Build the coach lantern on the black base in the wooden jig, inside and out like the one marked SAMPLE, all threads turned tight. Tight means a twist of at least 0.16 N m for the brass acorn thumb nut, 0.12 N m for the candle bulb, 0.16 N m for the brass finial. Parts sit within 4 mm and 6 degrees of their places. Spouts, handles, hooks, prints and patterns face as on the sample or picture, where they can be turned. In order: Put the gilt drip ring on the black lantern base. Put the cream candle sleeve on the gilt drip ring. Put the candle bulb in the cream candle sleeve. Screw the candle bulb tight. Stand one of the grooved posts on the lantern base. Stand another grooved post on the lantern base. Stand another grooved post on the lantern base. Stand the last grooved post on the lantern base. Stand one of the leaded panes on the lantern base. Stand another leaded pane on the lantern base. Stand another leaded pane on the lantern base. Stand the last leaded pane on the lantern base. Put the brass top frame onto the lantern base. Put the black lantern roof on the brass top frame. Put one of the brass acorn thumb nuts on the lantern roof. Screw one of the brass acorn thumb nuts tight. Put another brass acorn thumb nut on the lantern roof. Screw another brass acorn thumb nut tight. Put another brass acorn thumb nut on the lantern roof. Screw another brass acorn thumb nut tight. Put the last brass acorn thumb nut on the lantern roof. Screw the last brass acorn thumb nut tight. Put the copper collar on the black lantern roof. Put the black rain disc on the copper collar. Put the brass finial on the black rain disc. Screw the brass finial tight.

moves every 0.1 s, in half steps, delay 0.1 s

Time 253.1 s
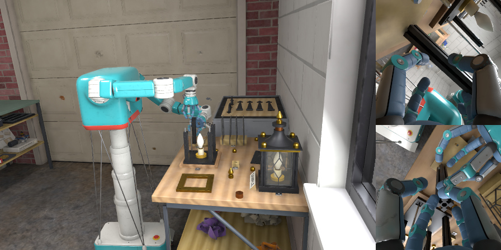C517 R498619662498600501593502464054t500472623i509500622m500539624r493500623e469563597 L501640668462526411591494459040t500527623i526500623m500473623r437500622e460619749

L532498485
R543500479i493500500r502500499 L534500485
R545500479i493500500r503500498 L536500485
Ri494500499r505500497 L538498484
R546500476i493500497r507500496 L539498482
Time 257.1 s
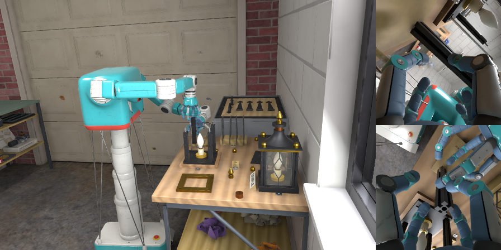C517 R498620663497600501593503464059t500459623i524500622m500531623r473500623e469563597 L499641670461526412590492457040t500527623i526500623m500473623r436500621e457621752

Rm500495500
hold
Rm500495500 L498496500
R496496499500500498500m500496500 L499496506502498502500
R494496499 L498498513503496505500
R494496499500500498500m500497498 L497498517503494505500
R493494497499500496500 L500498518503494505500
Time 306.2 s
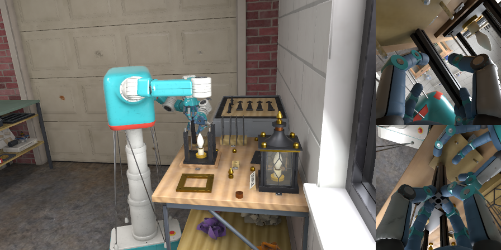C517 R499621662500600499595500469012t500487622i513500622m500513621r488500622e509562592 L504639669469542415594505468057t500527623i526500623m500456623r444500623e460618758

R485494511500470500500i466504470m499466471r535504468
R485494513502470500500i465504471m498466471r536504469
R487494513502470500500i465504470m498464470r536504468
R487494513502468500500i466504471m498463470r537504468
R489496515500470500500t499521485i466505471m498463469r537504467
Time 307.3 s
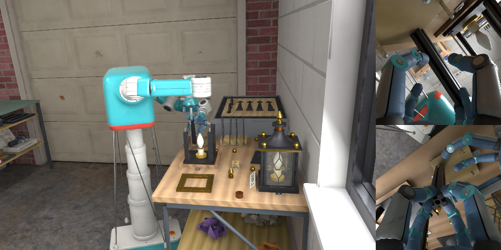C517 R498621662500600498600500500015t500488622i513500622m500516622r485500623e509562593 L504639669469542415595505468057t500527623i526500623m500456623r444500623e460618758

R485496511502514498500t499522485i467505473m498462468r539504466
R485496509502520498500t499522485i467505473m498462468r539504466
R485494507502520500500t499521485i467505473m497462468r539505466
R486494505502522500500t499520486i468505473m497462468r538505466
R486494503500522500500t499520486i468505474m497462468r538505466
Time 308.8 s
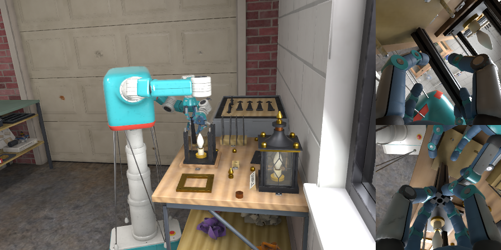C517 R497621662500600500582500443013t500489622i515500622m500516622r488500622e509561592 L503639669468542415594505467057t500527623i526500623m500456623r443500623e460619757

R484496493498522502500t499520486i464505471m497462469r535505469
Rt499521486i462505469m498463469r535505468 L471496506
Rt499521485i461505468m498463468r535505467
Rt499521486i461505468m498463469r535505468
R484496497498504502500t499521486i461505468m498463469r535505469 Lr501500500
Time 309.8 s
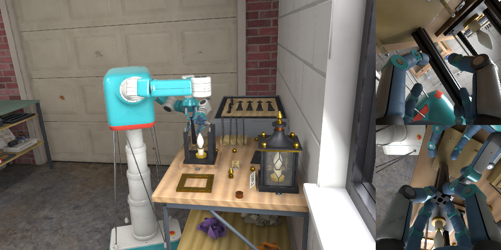C517 R497621662500600500583500445013t500489622i516500623m500515622r489500621e509562592 L503639669468542415594505467057t500527623i526500623m500456623r443500623e460619757

R488494503500478500500i462505468m499463469r534505469 L469496506
R488494505500476500500i463505469m499463468r534505469
R487494507498474500500i463505469m499462466r534505470 L469496506
R485494509500474500500t500522484i464505469m499462465r534505470
R485494507500474500500i465505470m499465469r534505470
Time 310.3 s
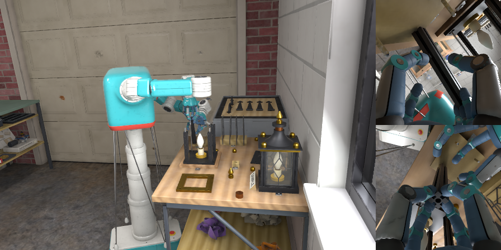C517 R497621662500600499594500465012t500487623i513500622m500513621r488500622e509562592 L503639669468542415594505467057t500527623i526500623m500456623r443500623e460620758

R487494509500472500500i466505471m499466472r535505470
R487494511500470500500i465505470m499466472r535505470 Lr500500501
R487496513502470500500t500524484i465505470m499466472r535505470 Lr499500500
R489496515502468500500i463505469m499466471r534505470 Lr499500500
R491496519502468500500i463505468m499465471r535505469 Lr500500499
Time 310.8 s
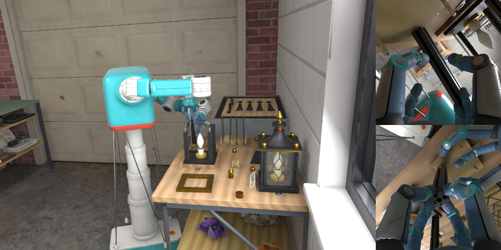C517 R497621662500600499599500486013t500486623i516500623m500513621r489500622e509561593 L503639669468542415594505467057t500527623i526500623m500456623r443500623e460620758

R488496521502468500500t500528480i462500469r534500470
R488496521504476500500
Lr500500501
hold
hold
R488496521504500500500
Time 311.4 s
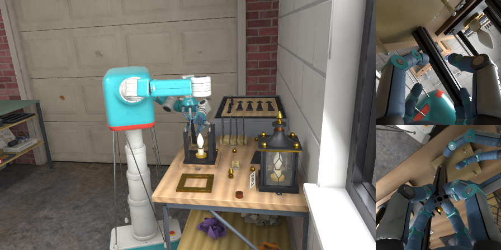C517 R497620662500600498600500498014t500485623i517500623m500513621r489500621e509561593 L503639669468542415594504467057t500527623i526500623m500456623r444500623e460620758

R489496519504510500500 L471496506
R489496517504516500500 L469496506
R489496515504518500500
R487496513504520500500 L469498506
R487496511502520500500
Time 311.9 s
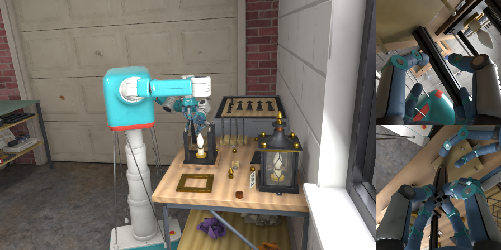C517 R497620662500600499599500483013t500487623i516500623m500514621r489500622e509562593 L503639669468542415594505467057t500527623i526500623m500456623r444500623e460620758

R489496507502522500500
R490496505502524500500 L467496506
R488496503500524502500
R486496501500524502500t500526480i466500471
R486496499500526500500
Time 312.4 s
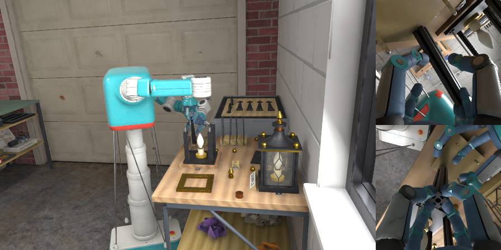C517 R497621663500600499593500462012t500488623i513500622m500513621r488500622e509562593 L502639670468542415594505467057t500527623i526500623m500456623r443500623e459620758

R486496497500528500500
R486496495500530500500
R486496495500532500500
R488496493500532500500t500524482i464501470m499464470r535501468
R489496491500530500500i463501469m499463469r536501467
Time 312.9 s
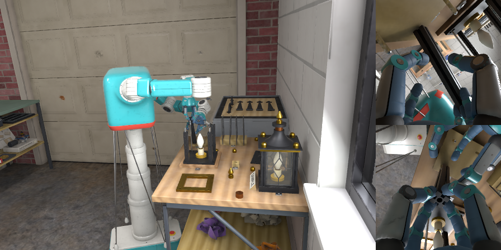C517 R496620662500600500582500443013t500489622i515500623m500516622r488500622e509562592 L502639670468542415594505467057t500527623i526500623m500456623r443500623e459620758

R488496493498522502500i462501469m499463469r535501468
R488496493498514502500i461501468m499463469r534501470
Ri461501468m499463469r534501470
Ri460502468m499463469r534502470
R488496495498504500500i460502467m499463468r534502470
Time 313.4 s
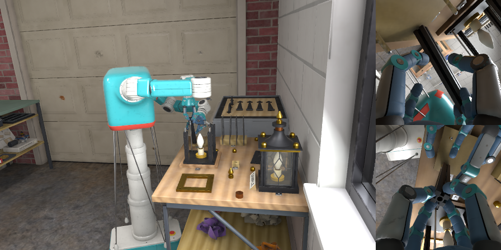C517 R496620662500600500575500434014t500488622i517500623m500515622r490500621e509562592 L502639670468542415594505467057t500527623i526500623m500456623r443500623e459620758

R488496497498496500500i460502467m499463468r534502470
R490496497498486502500i460502467m499463468r534502470
R490496499500482502500i460502467m499463468r534502470 L469496506
R488496501500480502500i461502467m499463468r534502470
R490496503498478500500i461503468m499463467r534502470 L467498506
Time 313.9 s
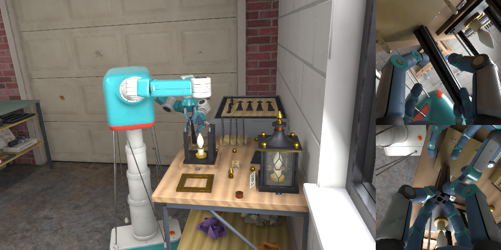C517 R496621662500600500582500443013t500488622i517500623m500515622r490500621e509562592 L502639670468542415594505467057t500527623i526500623m500456623r443500623e459620758

R490496505498476500500t500524483i461503468m499463468r534503470 Lr501500500
R490494505500476500500i462503469r534503470 Lr501500500
R490494505500474500500i464503470m499463468r534503470 L467496506r501500500
R487496507500474500500i464503470m499464468r534503469
R485496507500474500500t500525482i466503471m499465469r535503469
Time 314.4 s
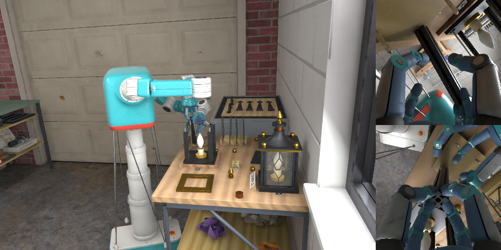C517 R496621663500600500593500463012t500487623i513500622m500513621r489500622e509562593 L502639670468542415594505467057t500527623i526500623m500456623r442500623e459620759

R487494509500474500500i466503471m499465470r535503469
R487496511500472500500i465503471m499465470r535503469
R487496513502470500500i465503471m499465470r535503469
R489496517502468500500i464503470m499465469r535503468
R491496519502466502500i463503469m499464469r534503469
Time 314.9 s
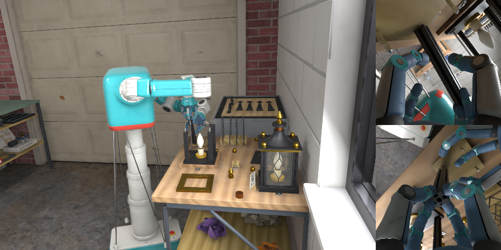C517 R496621662500600499599499483014t500487623i516500623m500514621r489500622e510562594 L502639670469542415594505468057t500527623i526500623m500456623r443500623e459620759

R490496521502468502500t500527480i462500468m500465471r534500470
R488496523504476500500
Re502494506
hold
hold
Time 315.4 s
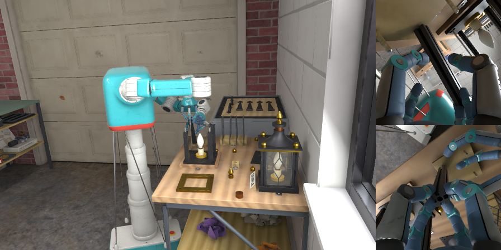C517 R496621662500600498600500498015t500485623i517500623m500514621r490500621e510561594 L502639670468542415594505467057t500527623i526500623m500456623r443500623e459620759

R488496523504500500500
R488496521504510500500
R487496519504516500500 L467498506
R487496515504518500500
R487496513504520500500 L467496508
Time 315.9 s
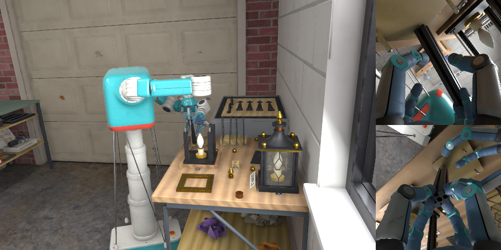C517 R496621662501600498599499487014t500486623i516500623m500514621r489500621e510561594 L502639670469542415594505467057t500527623i526500623m500456623r443500623e459620759

R487496511504520500500
R487496507502522502500
R488496505502524502500 L465496505
R488496503502524502500
R484496501500524500500i466500472
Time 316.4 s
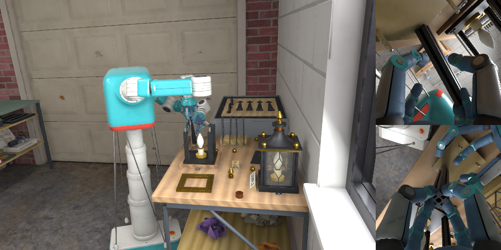C517 R496621663500600499594499466012t500487622i513500622m500513621r488500622e510561594 L502639670469542415595505468057t500527623i526500623m500456623r442500623e459621759

R484496499500526500500
R484496497500528500500 Lr501500500
R484496497500530502500 Lr501500500
R484496495500530502500t500525482i464501471m499464471r535500469
R486496493500532500500t500524482i464501470m499463470r535501469
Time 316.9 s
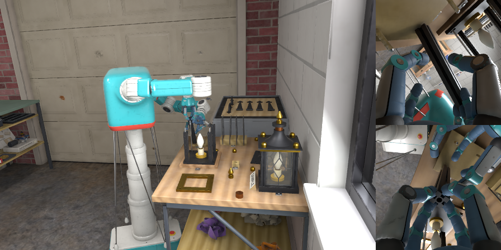C517 R495621663500600500585500447013t500489622i515500622m500515622r488500622e509561593 L501639670469542415595505468057t500527623i526500623m500456623r442500623e459621759

R486496493498532500500i463501469m499463469r536501468 Lr501500500
R486496493498522502500i462501468m499462468r535501468
Ri461501467m499462468r534501469
Ri460501467m499462468r534501469
Ri460501467m499462468r534501469
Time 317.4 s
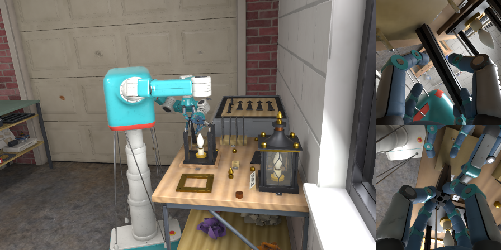C517 R495620662500600500576500434014t500489622i517500623m500516622r490500621e509562593 L501639670469542415595505468057t500527623i526500623m500456623r442500623e459621759

Ri460502467m499462468r534502469 L470496504
R488496495498494502500i460502467m499462468r534502469 L474498502r501500500
R492496497498480502500i460502467m499462468r534502469 L480498501r501500500
R494496500500474502500t500523483i460502467m499462468r534502470 L488498499r501500500
R496496500500472500500i461502467m499462467r534502469 L494498500r501500500
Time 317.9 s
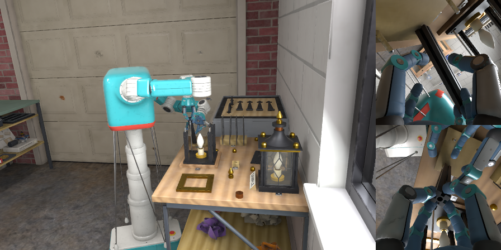C517 R495620662500600500581499441014t500489622i517500623m500516622r490500621e509562593 L502639670468542415594505467057t500527623i526500623m500456623r441500623e459620758

R498496502500470500500i462502468m499462468r534502469 L498498498
R498496502500470500500i463503468m499462466r534503469 L502498496
R498496502500480502500i463503469m499463468r534503469
Rt500525482i465503470m499465470r534503470 L498496500
Ri465503471m499465470r535503469
